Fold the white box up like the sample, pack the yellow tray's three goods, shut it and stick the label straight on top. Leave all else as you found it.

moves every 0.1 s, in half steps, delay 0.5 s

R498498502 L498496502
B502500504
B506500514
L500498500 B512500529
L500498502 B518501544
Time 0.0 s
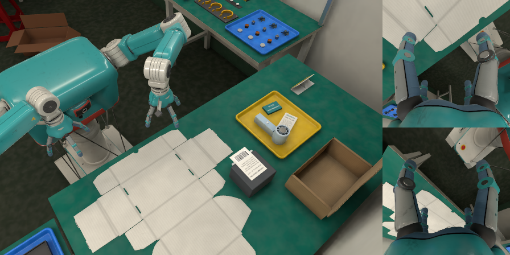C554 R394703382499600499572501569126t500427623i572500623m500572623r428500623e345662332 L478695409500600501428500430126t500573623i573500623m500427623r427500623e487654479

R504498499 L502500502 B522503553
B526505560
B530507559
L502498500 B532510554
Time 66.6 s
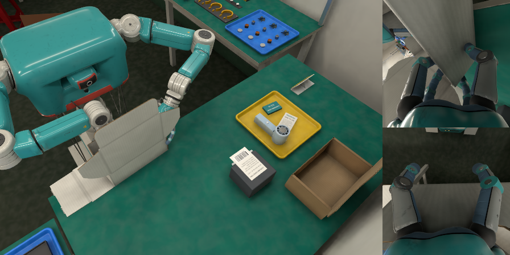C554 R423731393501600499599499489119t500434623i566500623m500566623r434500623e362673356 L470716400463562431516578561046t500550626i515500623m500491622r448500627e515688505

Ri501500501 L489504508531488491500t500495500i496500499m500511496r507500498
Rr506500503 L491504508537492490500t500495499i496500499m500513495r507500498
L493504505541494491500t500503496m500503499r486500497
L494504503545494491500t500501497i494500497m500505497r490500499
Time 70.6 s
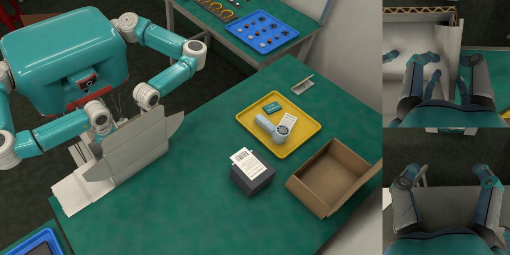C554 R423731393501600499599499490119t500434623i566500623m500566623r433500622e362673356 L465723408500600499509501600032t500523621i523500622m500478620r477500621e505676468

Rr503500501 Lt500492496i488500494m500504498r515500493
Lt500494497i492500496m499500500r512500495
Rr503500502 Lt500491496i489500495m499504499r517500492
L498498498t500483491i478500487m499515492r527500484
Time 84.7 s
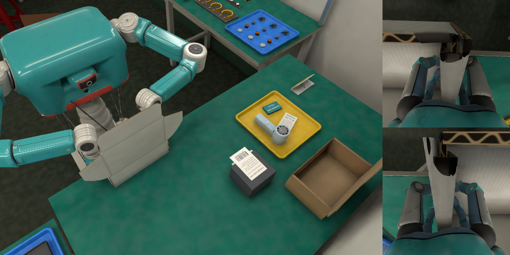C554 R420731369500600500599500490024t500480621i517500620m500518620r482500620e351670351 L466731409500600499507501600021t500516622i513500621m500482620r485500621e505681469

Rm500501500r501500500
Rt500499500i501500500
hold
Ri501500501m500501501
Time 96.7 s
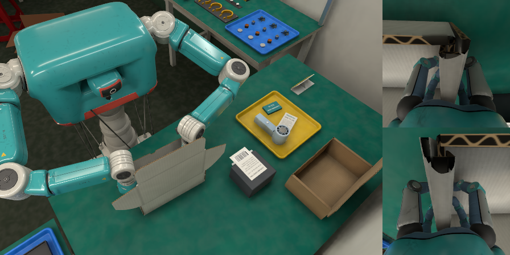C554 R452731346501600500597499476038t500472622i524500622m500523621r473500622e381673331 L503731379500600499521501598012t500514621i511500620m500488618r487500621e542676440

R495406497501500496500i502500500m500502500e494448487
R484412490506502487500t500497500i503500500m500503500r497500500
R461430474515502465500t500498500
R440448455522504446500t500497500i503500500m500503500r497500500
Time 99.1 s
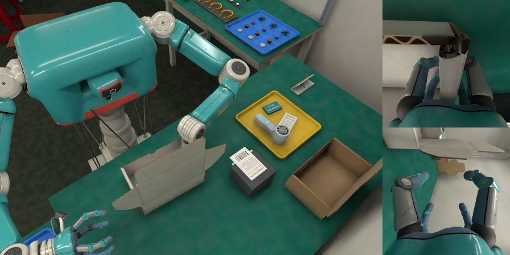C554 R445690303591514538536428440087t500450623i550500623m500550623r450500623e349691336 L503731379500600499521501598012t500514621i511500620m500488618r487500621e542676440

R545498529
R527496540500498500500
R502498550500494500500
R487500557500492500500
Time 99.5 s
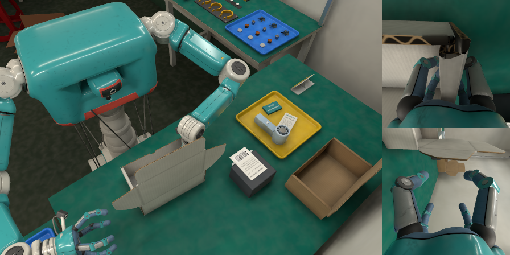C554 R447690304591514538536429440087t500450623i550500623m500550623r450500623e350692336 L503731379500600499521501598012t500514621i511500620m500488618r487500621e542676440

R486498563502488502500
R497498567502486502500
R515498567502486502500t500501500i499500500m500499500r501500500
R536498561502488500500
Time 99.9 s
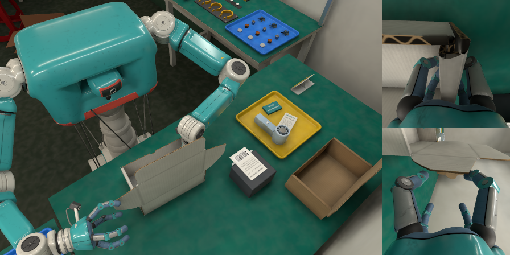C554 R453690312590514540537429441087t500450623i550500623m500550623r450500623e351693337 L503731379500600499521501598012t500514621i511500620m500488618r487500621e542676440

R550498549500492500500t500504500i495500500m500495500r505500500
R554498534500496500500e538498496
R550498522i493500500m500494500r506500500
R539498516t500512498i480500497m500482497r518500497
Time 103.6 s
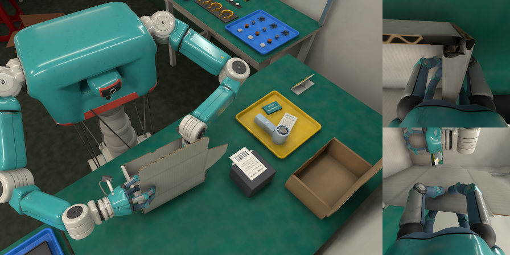C554 R473690334585513552545430445012t500487618i513500618m500512618r489500617e365695339 L503731379498600498520502598013t500514621i511500620m500488619r487500621e542676441

R484500503t500501500i493500497m500495497r504500498
R478498500t500492503i504500502m500506502r493500503
R471496495t500484505i516500505m500517505r482500505 L500498502
R468494489t500488504i514500505m500514505r485500505 Lt500488493i480500485m499515490r522500485
R463498486t500486502i521500503m500521503r480500503 Lt500492496i485500490m499510494r516500490
R459498484t500496500i512500501m500507501r493500501 Lt500496499i491500495m499505498r510500495
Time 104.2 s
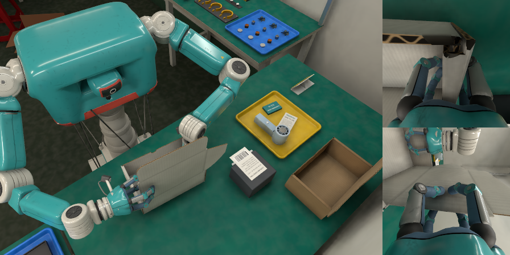C554 R471690335584514552545430445012t500487618i513500618m500512618r489500618e363696339 L503731379498600498520502598013t500514621i511500620m500488619r487500621e542676441

R450496476t500491500i516500499m500510500r490500500 Lt500498499i497500498m500502499r504500498
R441498471497502505500t500496500i503500499m500502500r497500500 Lt500500499i501500500m500499500r499500500
R429502475486506516500i499500500 Lt500501500i501500500m500498500r498500500
R420504482478508530500t500503500i495500500m500497500r503500500e414452483 Lt500499499i499500499m500501499r501500499
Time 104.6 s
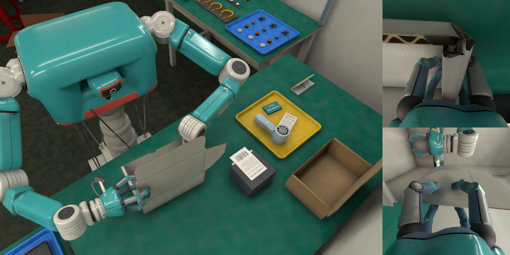C554 R465690333584514552545430445039t500473623i526500623m500526623r474500623e357697339 L503731379499600498520502598013t500514621i511500620m500488619r487500621e542676440

R420504497472510541500i495500500e411430478 L498500502500500500500t500500499i500500499m500500499r500500499
R429506509465510548500i496500499m500496499r504500499 L496496503502500498500t500503500i503500500m500497500r497500500
R446506529466504552500t500510497i485500496m500485495r515500495 L496460503t500514500i516500501m500485502r486500501
R460506541468500554500t500505500i495500500m500495500r505500500 L498422502t500509501i512500502m500488503r491500501
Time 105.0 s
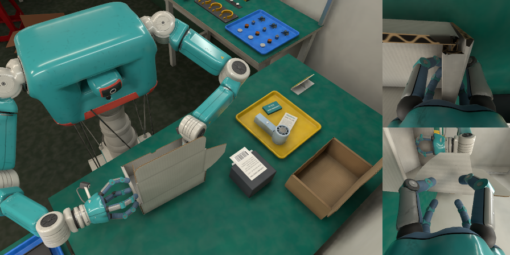C554 R454691328585518550547430446057t500465623i539500623m500535623r465500623e347694338 L504731379499600498520502598016t500515622i513500621m500486619r485500621e542676440

R469506547468500556500i497500501 L500400500t500511501i514500502m500486503r488500501
R472508551469498558500t500501501i498500501m500499501r501500501 L503396504t500505501i507500501m500493502r493500501
R472510551469498558500t500509497i486500495m500486495r514500495 L520412511t500507501i509500501m500492502r491500501
R472510551468498556500t500504500i496500500m500496500r504500500 L544434521500496500500i506500501m500496501r495500501
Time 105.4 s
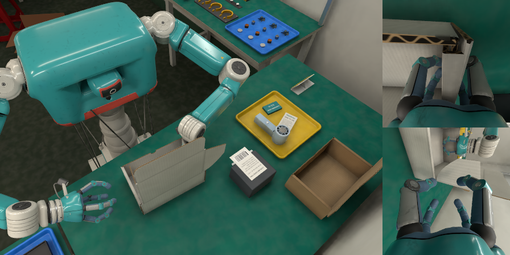C554 R438694327576553536565437457050t500468623i533500623m500531623r469500623e331678333 L503730379500600499520501598021t500518622i515500621m500484619r483500621e542674439

R474508551470498555500t500500501 L573460537500492500500t500507500i508500500m500493500r493500500
R475508549472500551500t500505499i494500499m500494499r506500499 L597482549502488500500t500504500i504500500m500496500r496500500
R481506535478500538500t500500501i501500502m500502502r498500502 L608494556502488500500t500507500i507500500m500493500r493500500
R487502522486500525500t500505499i494500498m500494498r506500498 L610496555500488500500t500503500i504500500m500496500r496500500
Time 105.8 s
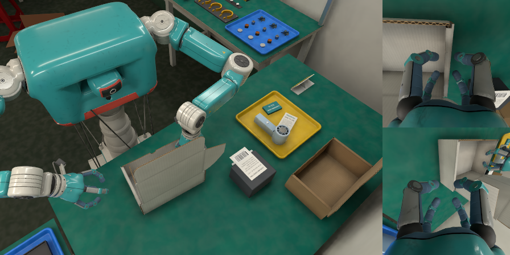C554 R430696336547586520587460470038t500474623i526500622m500525622r475500622e336663328 L504709379500600499520501598047t500530623i529500623m500470622r470500623e545664439

R492500511494500513500t500497502i504500502m500505502r495500502 L610496555500488500500t500507500i508500500m500492500r492500500
Rt500498501i503500501m500504501r496500501 L610496555500488500500t500503500i504500500m500496500r496500500
L608496556500488500500t500507500i507500500m500492500r492500500e508470574
L610496557500488500500t500504500i504500500m500496500r496500500
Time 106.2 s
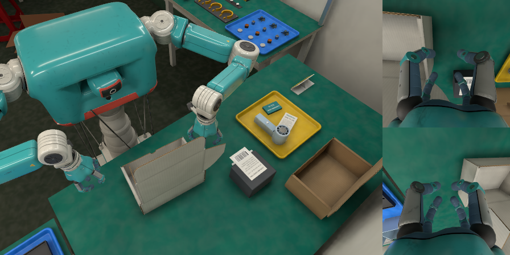C554 R424699346511599499597489476025t500480622i519500621m500518621r482500621e352657324 L521703388500600500514500599060t500537623i536500623m500464623r464500623e552659454

L610496555500488500500t500508500i508500500m500492500r492500500
L610496555500486500500t500504500i504500500m500496500r496500500
L608496556500486500500t500507500i508500500m500493500r492500500
L608496556500488500500t500503500i504500500m500496500r496500500
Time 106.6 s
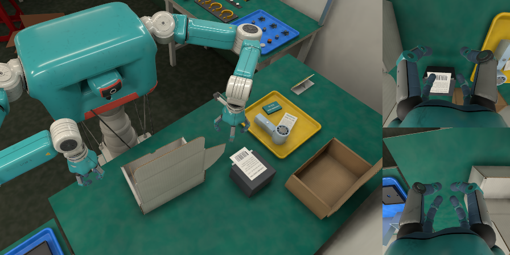C554 R422699347502600495597496477030t500478623i521500623m500521623r479500623e355656324 L545702400500600499505501600073t500543623i543500623m500457623r457500623e555654473

L610498555502488498500t500507500i508500500m500492500r493500500
L610498555502488498500t500503500i503500500m500497500r497500500
L606500554500488500500t500506500i506500500m500494500r494500500
L595506550500490500500
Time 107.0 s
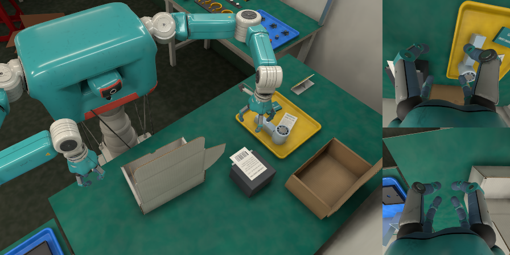C554 R422699347503600495597496477031t500478623i522500623m500522623r478500623e355656324 L569702412500600499495500600087t500550623i550500623m500450623r450500623e554650483

L562530533500492498500
L529550514
L509538505
hold
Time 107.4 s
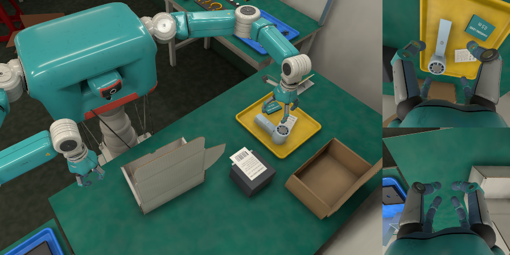C554 R422699347503600495597496477031t500478623i522500623m500522623r478500623e355656324 L593701424500600500486500599099t500556623i556500623m500444623r444500623e554650484

L498498502
hold
L498498500
hold
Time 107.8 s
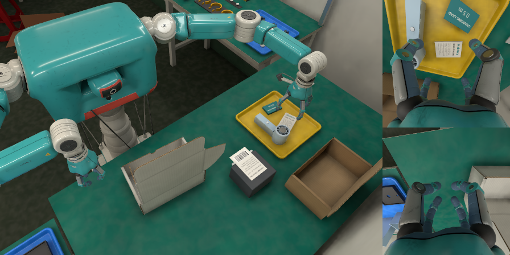C554 R422699347503600495597496477031t500478623i522500623m500522623r478500623e355656324 L604709429500600500482500598106t500560623i560500623m500440624r441500623e554654482

R498496502
R499496504
hold
hold
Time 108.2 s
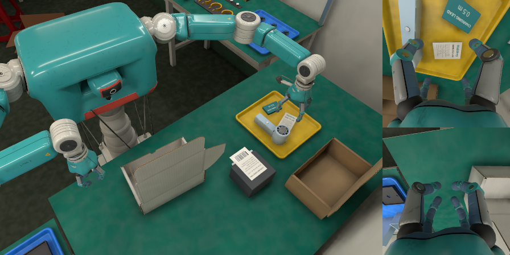C554 R422699347503600495597496477031t500478623i522500623m500522623r478500623e355656324 L604710429500600500482500598106t500560623i560500623m500440624r440500623e554654482

hold
L500504502
L502516500
L506538499
L510560496500498500500
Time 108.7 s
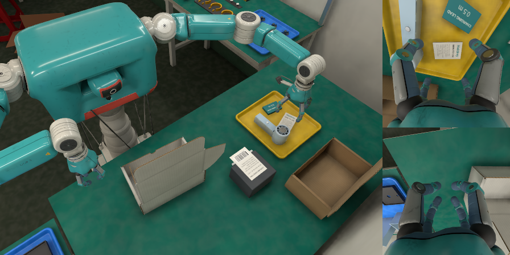C554 R422699348503600495597496477031t500478623i522500623m500522623r478500623e355656324 L604710429500600500482500598106t500560623i560500623m500440624r440500623e554654482

L510572496
L508570497500498500500
L504556499
L502536502
L500518502
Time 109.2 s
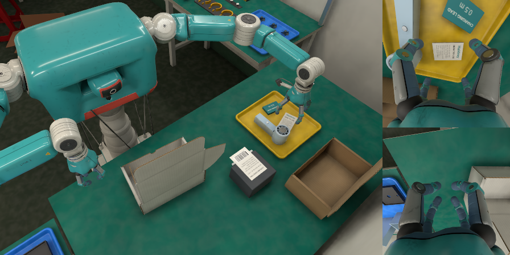C554 R422699348503600495597496477031t500478623i522500623m500522623r478500623e355656324 L605716429500600500482500598106t500560623i560500623m500440624r440500623e554658479

hold
L498506500t500491500i492500500m500507500r508500500
L498502500t500487500i488500500m500511500r512500500
Li488500500m500511500r512500500
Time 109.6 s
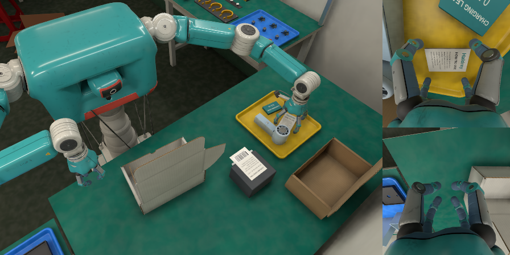C554 R422699348503600495597496477031t500478623i522500623m500522623r478500623e355656324 L607730428500600500481500598106t500560623i560500623m500440623r440500623e554665476

L498500500t500492500i488500500m500512500r512500500
Li488500500m500512500r512500500
Lt500496500i488500500m500512500r512500500
L498498502t500506500i499500500m500501500r501500500
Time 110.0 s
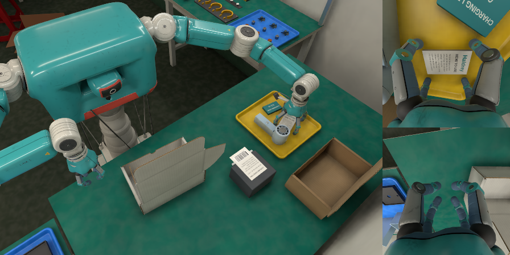C554 R422699348503600495597496477031t500478623i522500623m500522623r478500623e355656324 L607730428501600500480500598101t500557623i558500623m500443623r443500623e553665475

Lt500499500i490500499m500509499r509500499
Lt500490499i481500497m500518497r518500497
L498500502t500485499i474500495m500525495r525500495
Li475500494r522500495
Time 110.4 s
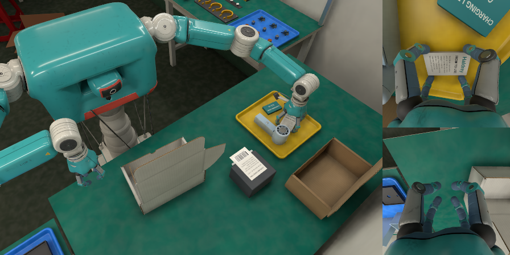C554 R422699348503600495597496477031t500478623i522500623m500522623r478500623e355656324 L607730428500600500480500598081t500548623i546500623m500454623r454500623e553665476

Lt500492499i482500496m500517497r515500497
Lt500493499i480500496m500518497r515500497
Lt500492499i479500495m500519496r516500496
Lt500491499i477500495m500520496r518500496
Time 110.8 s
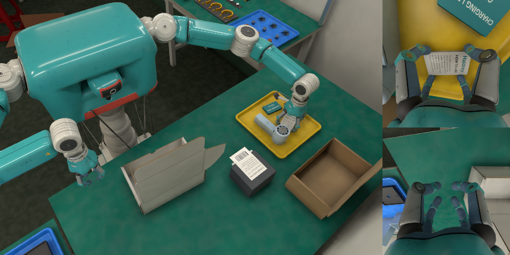C554 R422699348503600495597496477031t500478623i522500623m500522623r478500623e355656324 L607730428500600500481500598078t500548623i544500623m500456623r458500623e554665476

L500494502
L500488500
L498466500
L498434500
L494410501
L484402499500502500500
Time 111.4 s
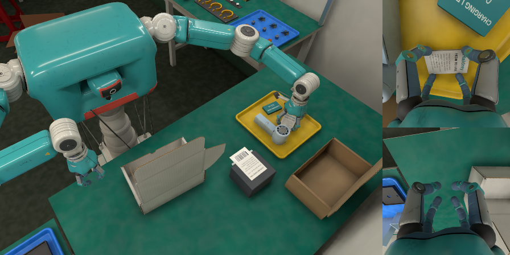C554 R422699348503600495597496477031t500478623i522500623m500522623r478500623e355656324 L607729428500600500480500598073t500545623i543500623m500459623r462500623e554664476

L460414490498504498500
L426444479497508496500
L399470474495512497500
L386484470495514497500e493476544
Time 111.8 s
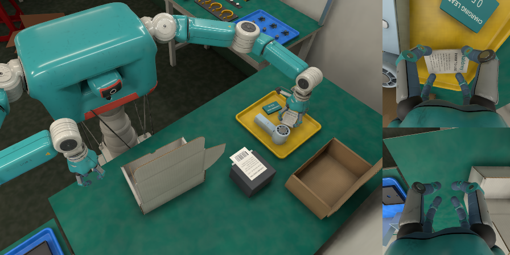C554 R422699348503600495597496477031t500478623i522500623m500522623r478500623e355656324 L606718428500600500480500598073t500545623i543500623m500459623r462500623e554659478

L380488469495514497500
L377490467495514497500
L377490467493514497500
L379490467493516497500
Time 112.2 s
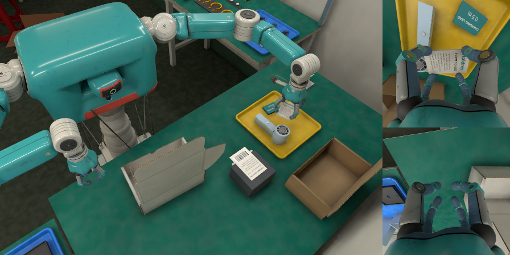C554 R422699348503600495597496477031t500478623i522500623m500522623r478500623e355656324 L592705424503600498486503599073t500545623i543500623m500459623r462500623e554652487

L380490469495516497500
L379488467495514495500
L379488467495514497500
L381490468495514497500
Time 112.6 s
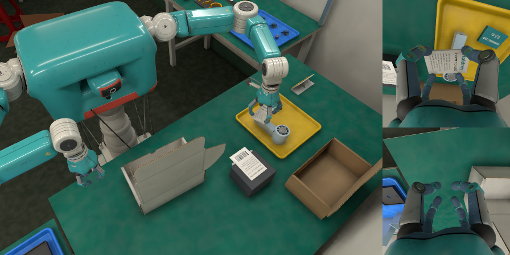C554 R422699348502600495597496477031t500478623i522500623m500522623r478500623e355656324 L566703417506600494497506600073t500545623i543500623m500459623r462500623e553649491

L381490468495514497500
L381490466495514497500
L383492462495512497500e491526394
L386494458495512497500
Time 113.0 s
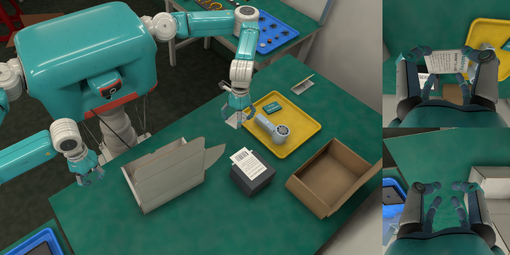C554 R422699348503600495597496477031t500478623i522500623m500522623r478500623e355656324 L540701409508599490508510599073t500545623i543500623m500459623r462500623e554653484

L389494455495510497500e470506377
L393496450495508497500e460492377
L394498448495506497500e452476380
L400500443495504497500e441482386
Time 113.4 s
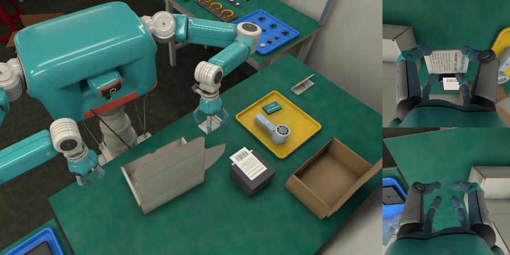C554 R422699348503600495597496477031t500478623i522500623m500522623r478500623e355656324 L515700401510598485518513598073t500545623i543500623m500459623r462500623e554659465

L403502439495502497500e435482395
L405504436496500499500e428476404
L409504436496500499500
L413504437496502499500
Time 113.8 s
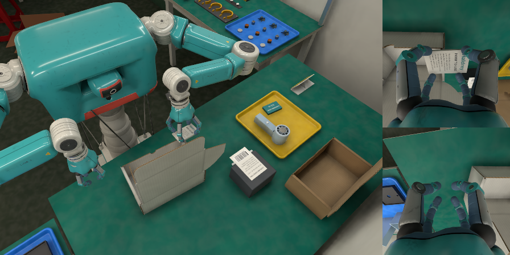C554 R422699348503600495597496477031t500478623i522500623m500522623r478500623e355656324 L492700390511598482524515596073t500545623i543500623m500459623r462500623e546658438

L427502447496500499500
L450502464496500499500
L473500480
L489498494
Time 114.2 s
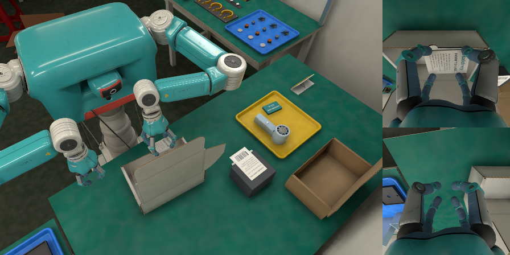C554 R422699348503600495597496477031t500478623i522500623m500522623r478500623e355656324 L472701376513597479525517595073t500545623i543500623m500459623r462500623e530654417

hold
hold
hold
hold
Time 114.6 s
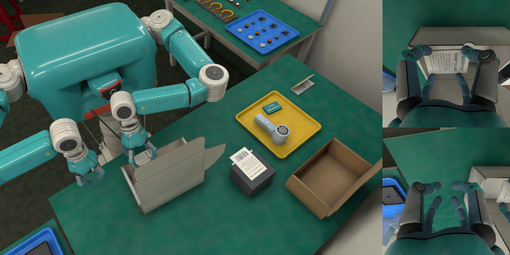C554 R422699348503600495597496477031t500478623i522500623m500522623r478500623e355656324 L460702367514596477526519595073t500545623i543500623m500459623r462500623e518655408

hold
L499496504
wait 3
L515506492507500505500
L529520481516500510500
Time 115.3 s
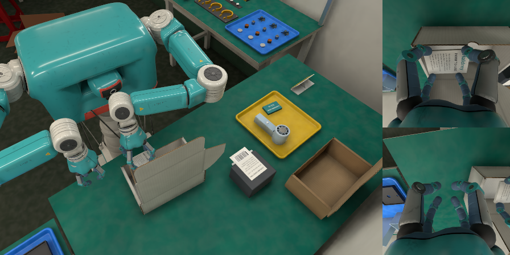C554 R422699348503600495597496477031t500478623i522500623m500522623r478500623e355656324 L460702367514596476526519595073t500545623i543500623m500459623r462500623e518655408

L536540470522500513500
L533558466522500513500
L517576469513500508500
L500582474
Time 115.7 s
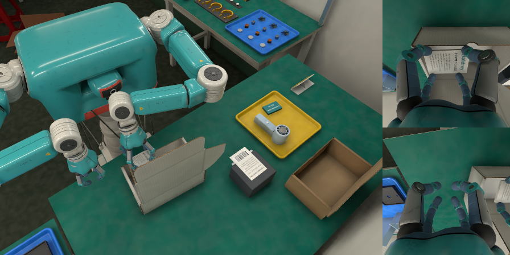C554 R422699348503600495597496477031t500478623i522500623m500522623r478500623e355656324 L461703366513597478526518595073t500545623i543500623m500459623r462500623e519655408

L491572483498500498500
L492556491
L495536497
L498520500m500520495
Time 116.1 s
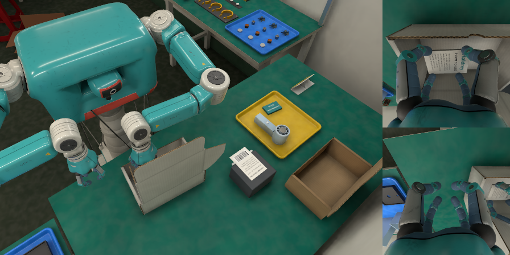C554 R422699348503600495597496477031t500478623i522500623m500522623r478500623e355656324 L467715360505600492524506597073t500545623i543500623m500459623r462500623e520663410

L498508502t500494500i484500498m500514498r511500498
Lt500501500i498500500m500501500r497500500
Lt500506500i507500500m500491500r488500500
L500504502t500507500i509500500m500489500r486500500
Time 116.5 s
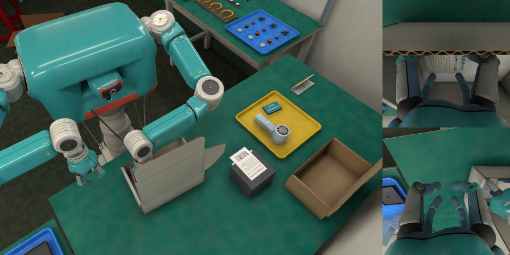C554 R422699348503600495597496477031t500478623i522500623m500522623r478500623e355656324 L466729357505600492524507597073t500545623i543500623m500459623r462500623e516670410

Lt500508500i510500500m500490500
Lt500503500m500496500r495500500
Li507500500
Lt500499500
